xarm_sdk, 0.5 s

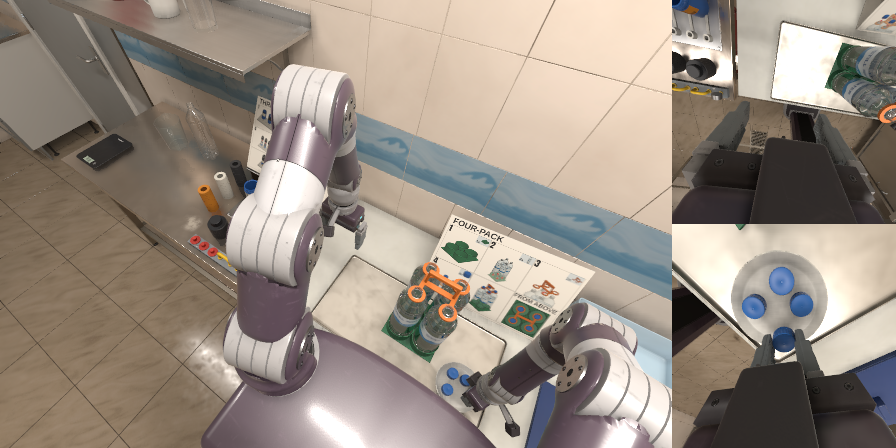R 315 -219 58, 0 0 -100, 89 -45 0, 31. L 402 278 377, 1 0 -100, -1 -100 0, 94. Base. Camera 6 40 1059, 49 32 -81, 55 -84 0
right.set_servo_cartesian([315.2, -219.0, 57.8, 180.0, -0.3, 63.1])
right.set_gripper_position(281)
left.set_servo_cartesian([401.7, 278.1, 377.3, -180.0, -0.5, -0.8])
left.set_gripper_position(847)
base.move(0.0, 0.0, 0.0)

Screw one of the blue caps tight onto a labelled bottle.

right.set_servo_cartesian([315.9, -218.4, 202.3, 180.1, -0.2, 86.0])
right.set_gripper_position(0)
left.set_servo_cartesian([400.8, 278.5, 377.6, -180.0, -0.6, -0.8])
left.set_gripper_position(850)
